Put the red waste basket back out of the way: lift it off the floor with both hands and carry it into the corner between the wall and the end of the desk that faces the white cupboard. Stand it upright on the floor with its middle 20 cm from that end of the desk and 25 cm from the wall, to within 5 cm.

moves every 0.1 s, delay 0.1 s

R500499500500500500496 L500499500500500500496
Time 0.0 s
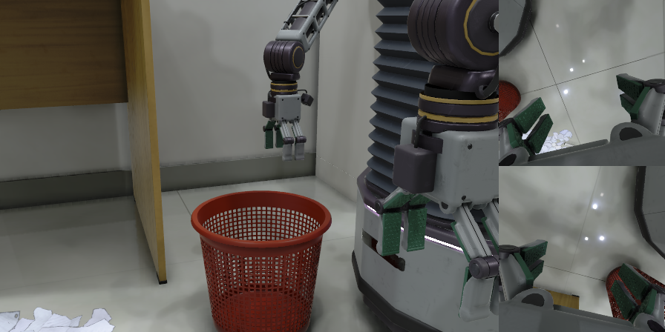C517 R521579548500600500531500405112e570456606 L545559358500600500531500405112e643488375

R498497495 L498499507501500501500
R494495488499500500489 L495499519503499502489
R489492480498499500500 L492499532505498502500
R486491474498499499491 L488500542506497502491
R483489470498499499500 L487500548507497503500
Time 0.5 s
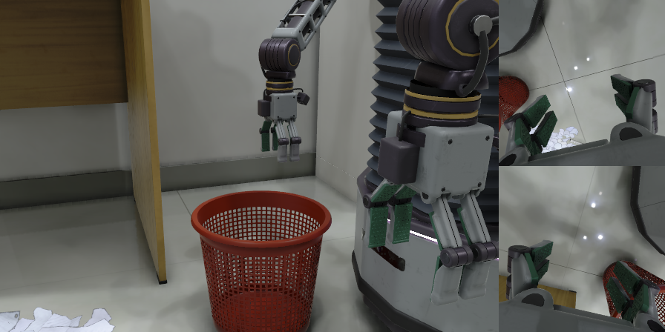C517 R517577541500600498532498405098e569458604 L542559368498600506533506406098e642489378

R482489468498499499491 L486500551508497504491
R482488468498499500500 L485500551508497504500
R483488468498499500491 L486500552508497503491
R483488468498499499500 L486499552508497503500
R482489467498499499500 L486500551508497504500
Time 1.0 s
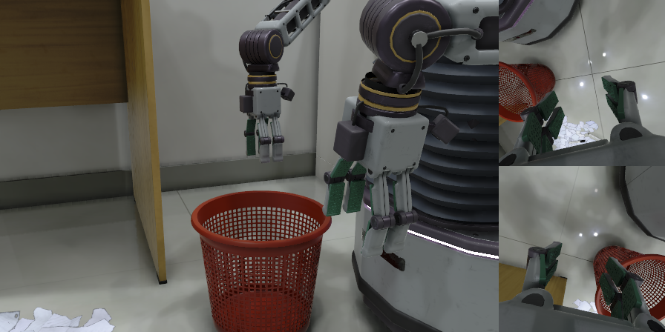C517 R507572524502600495534494406076e563465596 L534560396491598520537522410076e639494390

R482489467498499500500 L486500552509497504500
R483488468498499500500 L486500552509497504500
R484488469497499499500 L486499549508498504500
R485489471 L488499545507498503500
R487491476498499500500 L489499538506498503500
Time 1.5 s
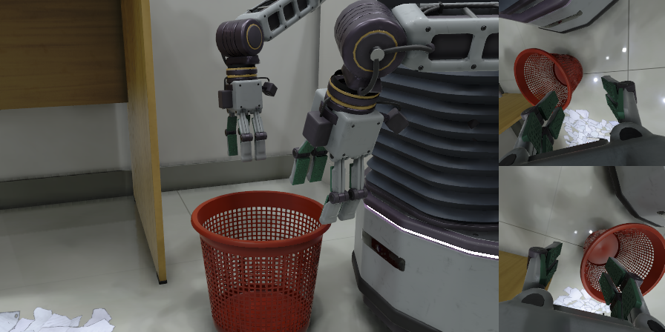C517 R498566507504599490535490407076e557471584 L526560424484593534540538416076e636497403

R490493481 L492499530505498503500
R494495489 L496499517
L499499507
R500498500500500500500
hold
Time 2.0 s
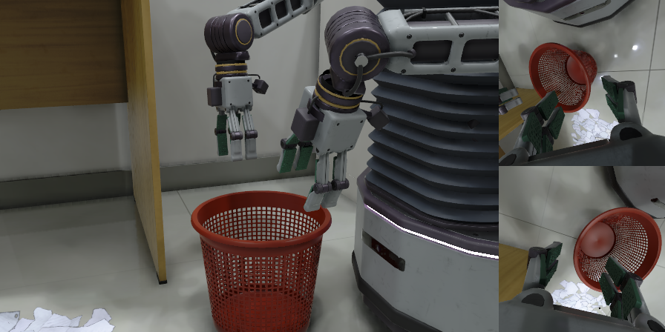C517 R494564500504599489536488407076e553473578 L523560436480590538541543419076e634497410

L500498499
hold
hold
R501497500 L501498499
L501497499
R501498500
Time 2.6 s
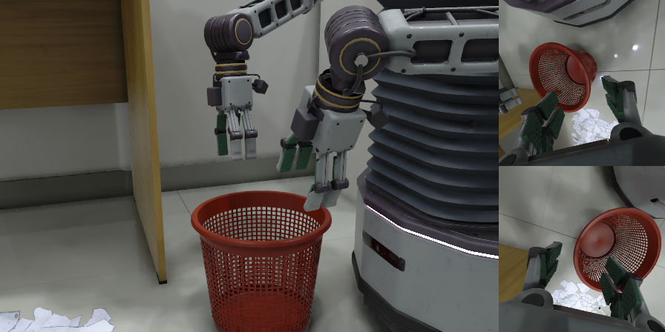C517 R494564500504599489536488407076e553473578 L523560435480590538541543419076e634497410

hold
hold
R501499499 L500500500
R501504499e498505499 L500505500e499506502
R500513500e498513500 L500512500e499515502
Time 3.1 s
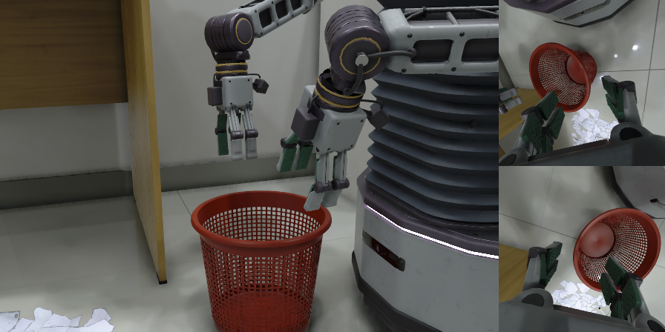C517 R494564500504599489536488407076e553473578 L523560435480590538541543419076e634497410

R500519501e499520500 L501519500e499521501
R500520500e500522499 L501520500e499521500
R500517500e500520499 L501518499e499520500
R501511500e499514500 L500511499e499515500
L500503500e499507500
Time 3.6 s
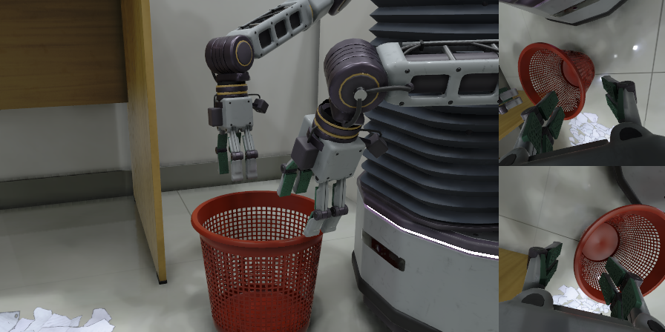C517 R494575500504599489536488407076e553483578 L523571435481590538541543419076e634507410

hold
hold
hold
hold
R501507499 L499509505
R502515499500500500490 L497519510501500500490
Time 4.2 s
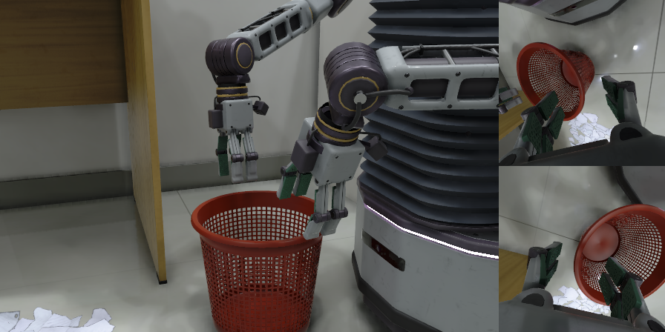C517 R494575500504599489536488407076e553484578 L523571435480590538541543419076e634509410

R503522499 L496527514
R503525498500500501486 L495530515500499500490e487499503
R503525498 L494530514e486498497
R502521498500500500460 L495525512500500501460e486498496
R501514499500500500460 L497517508500500501460e489498496
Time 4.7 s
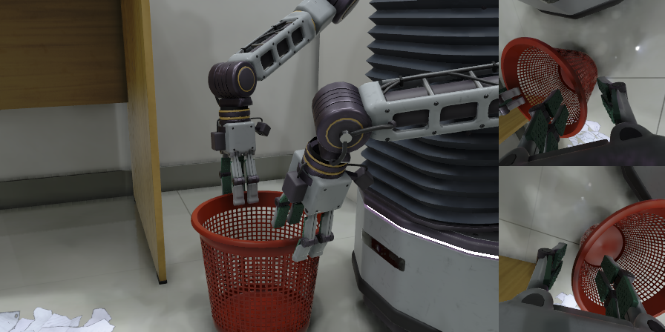C517 R495588499504599489536488407062e554488573 L520586443481590539541543420062e628509412

R501507499500500501460 L498509505500500500460e493499496
R500502500500500501464 L499503501500500501464e496500497
Le499500498
hold
hold
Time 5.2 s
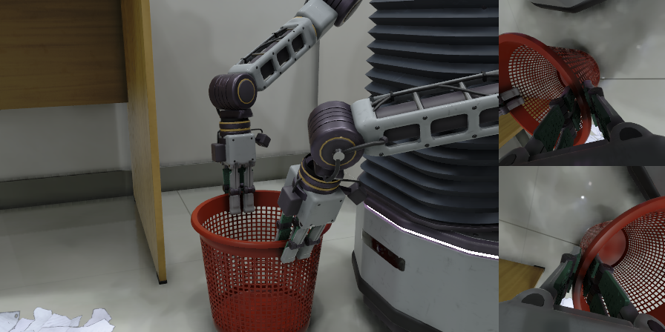C517 R495592499504599488536488408016e554490570 L519591445480590539540544419017e625508410

hold
hold
R501492500 L501493500
R501482500 L501484500
R499470502 L499471502
